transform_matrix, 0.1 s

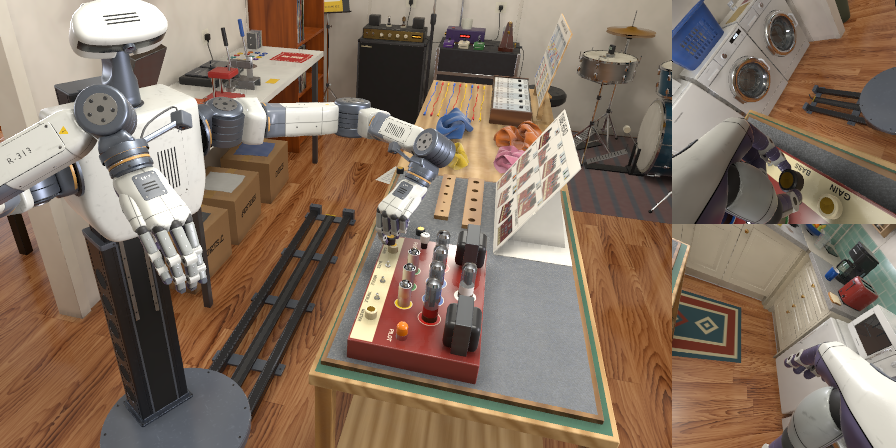R 524 -167 335, 0 0 -100, 100 0 0, 96, tips 15 -12 123, 21 106 124, 4 106 125, -13 107 122, -28 104 102. L 489 375 126, -1 0 -100, 5 100 0, 10, tips 15 -29 124, 16 -63 125, 7 -45 62, -10 -43 56, -22 -42 51. Base. Camera 1146 -461 788, -61 61 -51, 70 71 2
right matrix: 0.000 1.000 0.000 0.524 1.000 0.000 -0.001 -0.167 -0.001 0.000 -1.000 0.335; gripper: 0.096; thumb: 0.015 -0.012 0.123; index: 0.021 0.106 0.124; middle: 0.004 0.106 0.125; ring: -0.013 0.107 0.122; little: -0.028 0.104 0.102
left matrix: -0.999 0.053 -0.005 0.489 0.053 0.999 0.005 0.375 0.006 0.005 -1.000 0.126; gripper: 0.010; thumb: 0.015 -0.029 0.124; index: 0.016 -0.063 0.125; middle: 0.007 -0.045 0.062; ring: -0.010 -0.043 0.056; little: -0.022 -0.042 0.051
base: 0.000 0.000 0.000

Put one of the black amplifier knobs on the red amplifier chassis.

right matrix: 0.000 1.000 0.000 0.524 1.000 0.000 0.000 -0.167 0.000 0.000 -1.000 0.335
left matrix: -0.988 0.157 -0.005 0.504 0.157 0.988 0.006 0.354 0.006 0.005 -1.000 0.113; gripper: 0.000; thumb: 0.016 -0.040 0.121; index: 0.017 -0.052 0.122; ring: -0.011 -0.042 0.056; little: -0.021 -0.041 0.052
